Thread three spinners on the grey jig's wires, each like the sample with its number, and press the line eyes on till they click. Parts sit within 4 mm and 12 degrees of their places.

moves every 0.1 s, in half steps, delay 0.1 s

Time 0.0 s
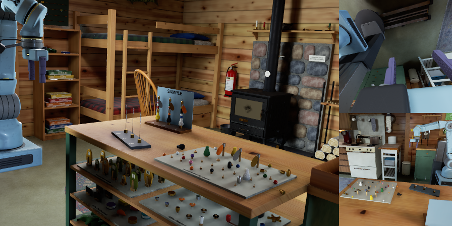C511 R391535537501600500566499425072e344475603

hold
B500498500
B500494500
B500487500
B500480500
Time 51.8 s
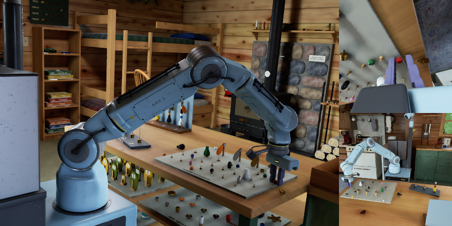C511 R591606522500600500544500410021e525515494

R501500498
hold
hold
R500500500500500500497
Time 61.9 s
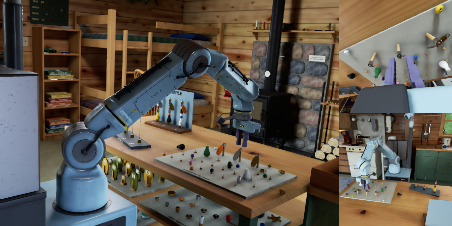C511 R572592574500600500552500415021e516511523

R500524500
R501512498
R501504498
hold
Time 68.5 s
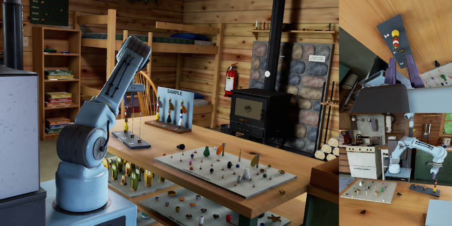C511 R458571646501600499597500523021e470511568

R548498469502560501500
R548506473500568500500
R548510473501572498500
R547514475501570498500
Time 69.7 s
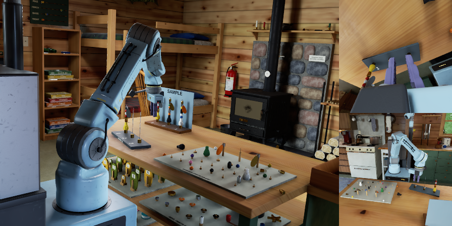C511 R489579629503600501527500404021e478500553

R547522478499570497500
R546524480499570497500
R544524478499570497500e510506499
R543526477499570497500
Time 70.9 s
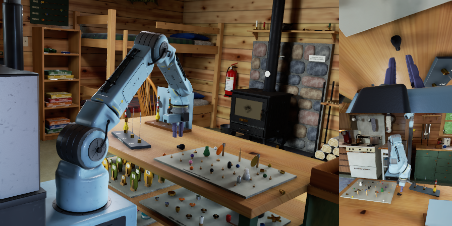C511 R518597615504600495421500439021e485505555

hold
R500500500
hold
R500500500
R496506502
R494516506500502500500
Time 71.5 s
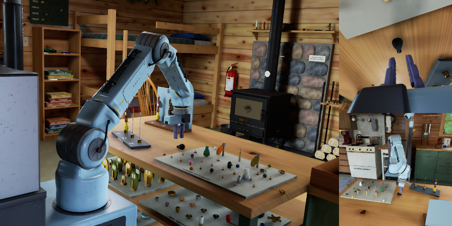C511 R518598615504600495421500438021e486506555

R495540504
R497556501
R498542499
R498518499
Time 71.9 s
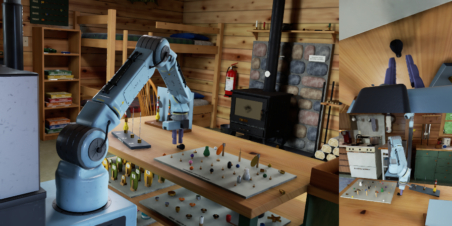C511 R517606616504600494421500439021e486509558

hold
R500502500
R500500500500500500489
hold
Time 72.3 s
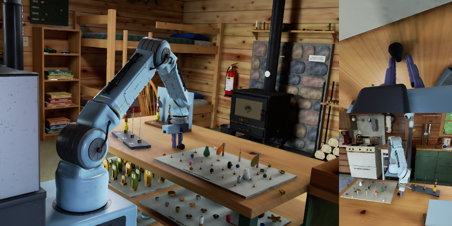C511 R517608616504600495421500439021e487510558

hold
hold
R500500500500500500497
hold
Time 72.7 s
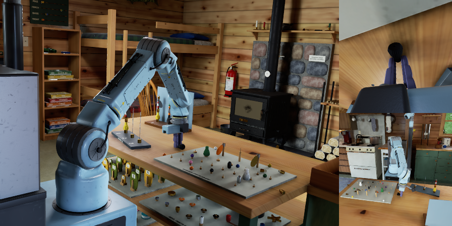C511 R517608615504600495421500439011e487510558

hold
hold
R497482501
R494462501503496502500e502480478
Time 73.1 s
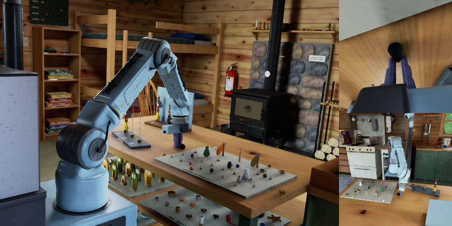C511 R517608615504600494421500439011e487510558

R484446506516486512500
R476442511528478527500
R465440514536470537500
R461444513539466544500
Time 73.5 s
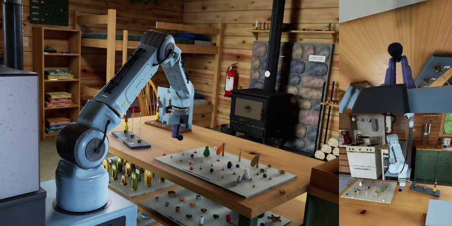C511 R513596617491599509429499430011e490504550

R457446515538464548500
R455446514536462551500
R451448514532462554500
R449448513529462559500e575562479
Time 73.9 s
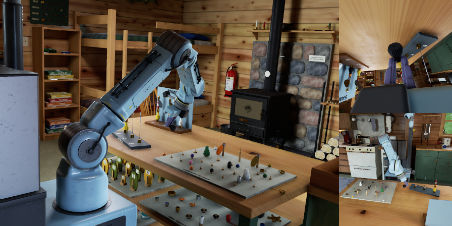C511 R504584620453584526450500413011e503506537

R448448512525462558500e570572495
R447448509521462561500
R445450508515462562500
R448454507511464561500
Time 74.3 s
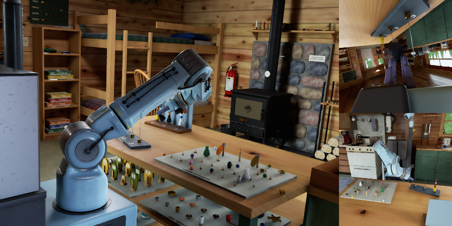C511 R492573622417552520477500403011e517519536

R447456509507464564500
R445458508504464562500
R445462508499464558500
R445466508496466554500
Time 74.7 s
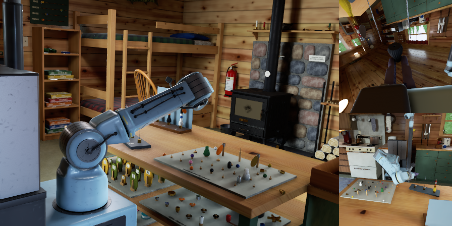C511 R481563624401510497503500400011e522537545

R440474512496476540500
R438482515497486524500e481530538
R450490511498492511500
R470500510
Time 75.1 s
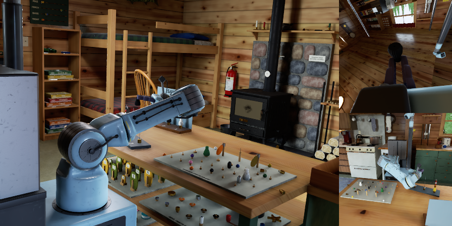C511 R469558626403485481519501402011e519549556

R485500505499500502500
R494500501
hold
hold
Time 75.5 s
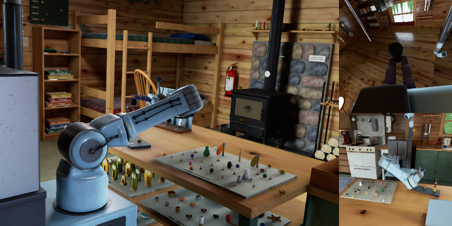C511 R466558627403484481519500402011e517549558

R499504509
R498508518
R498510522
R498508522
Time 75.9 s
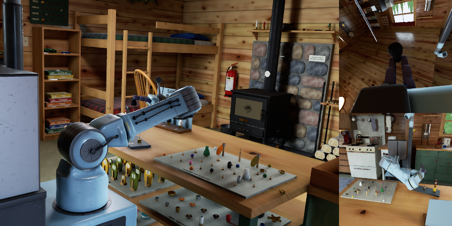C511 R466559630403484481519500402011e516550559

R498510522
R497510519
R497508512
R500508504
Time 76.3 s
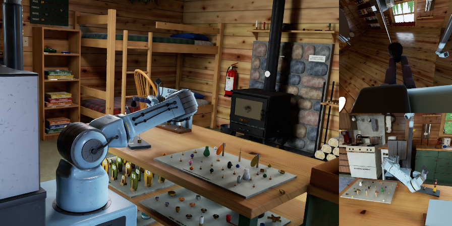C511 R465561634403484481519500402011e513554564

R500510500
R500512500
R500520500
R500528500
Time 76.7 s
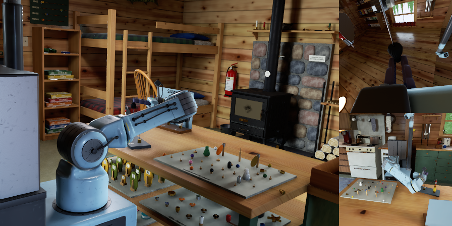C511 R465563634403484481519500402011e513555564

R500538500
R500544500
R500548500
R500546500
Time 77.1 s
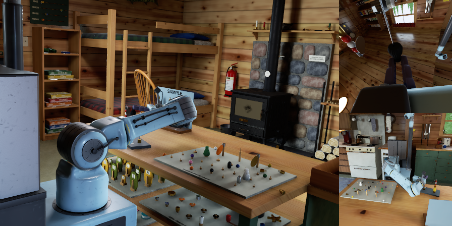C511 R465572634403484481519500402011e514560565

R500534500
R500522500
R500510500
hold
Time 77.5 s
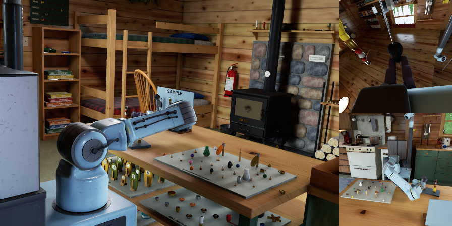C511 R465578634403484481519500402011e514564566

hold
hold
R500500500500500500510
hold
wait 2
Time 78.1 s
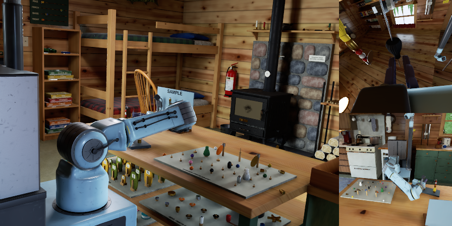C511 R465579634403484481519500402020e514565566

R508496503
R521490508
R536486506502504494500
R550486496502510482500
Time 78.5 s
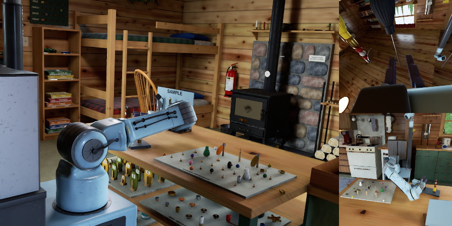C511 R467578635403484481519500402021e513565566

R554492478504520467500e539438446
R548504466505528451500e546406420
R543514459503534443500e535378408
R539520454498536440500e516368408
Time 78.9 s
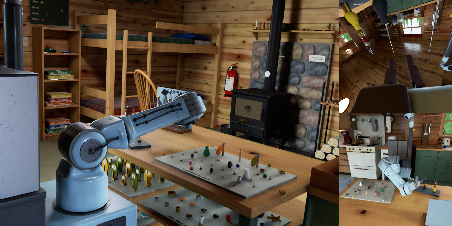C511 R478577631400507495505500400021e520553556

R537526450494536439500
R535526449491534440500
R534526450488534440500
R533528448484536440500
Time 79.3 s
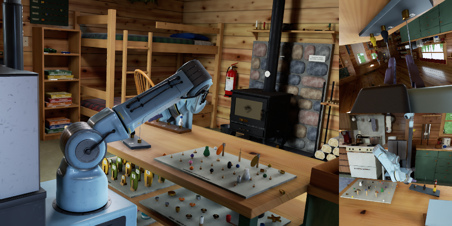C511 R485582621415550518479499402021e519524537

R532528447477534443500
R533528445474534443500
R532530442470534446500
R531530439468536446500
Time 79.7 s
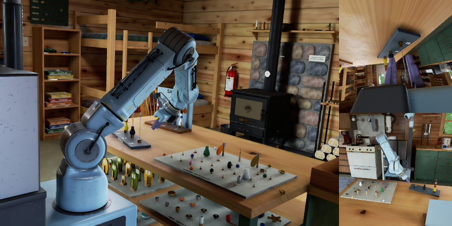C511 R492588609450583526453499412021e503501530

R529528440465536451500
R529528440462532455500
R529532440469526464500e444486528
R525536442479518477500e476496516
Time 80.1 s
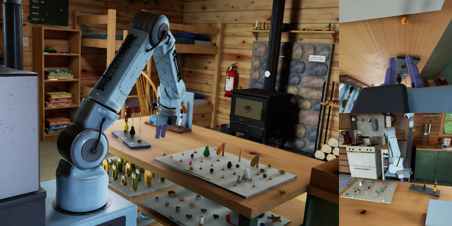C511 R499594596489599510432500427021e482490534

R520534453488510490500e496504510
R512528470
R505516484
hold
